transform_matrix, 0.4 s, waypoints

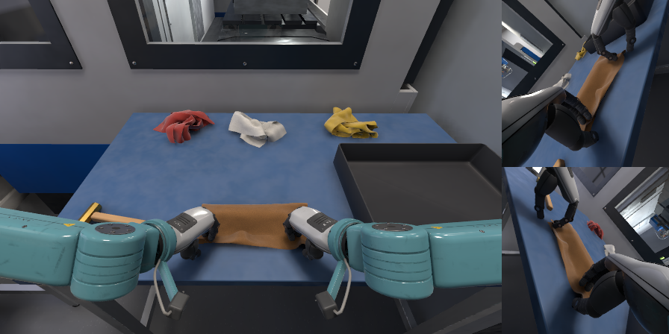R 439 -100 22, 17 -1 -99, 86 50 15, 25, tips 15 27 124, 21 67 125, 4 67 125. L 440 97 22, 18 1 -98, -85 50 -15, 25, tips 15 -27 124, 21 -67 125, 4 -67 125. Base. Head 0 43. Camera 199 0 457, 73 0 -68, 0 -100 0
right matrix: -0.487 0.856 0.171 0.439 0.869 0.495 -0.007 -0.100 -0.091 0.146 -0.985 0.022; gripper: 0.025; thumb: 0.015 0.027 0.124; index: 0.021 0.067 0.125; middle: 0.004 0.067 0.125
left matrix: -0.488 -0.855 0.177 0.440 -0.868 0.497 0.010 0.097 -0.096 -0.149 -0.984 0.022; gripper: 0.025; thumb: 0.015 -0.027 0.124; index: 0.021 -0.067 0.125; middle: 0.004 -0.067 0.125
base: 0.000 0.000 0.000
head: -0.001 0.749

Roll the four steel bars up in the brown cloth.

right matrix: -0.505 0.848 0.160 0.438 0.859 0.512 -0.003 -0.102 -0.085 0.136 -0.987 0.038
left matrix: -0.505 -0.848 0.160 0.438 -0.859 0.512 0.007 0.099 -0.087 -0.134 -0.987 0.037; gripper: 0.024; index: 0.021 -0.066 0.126; middle: 0.004 -0.066 0.125
head: -0.003 0.749
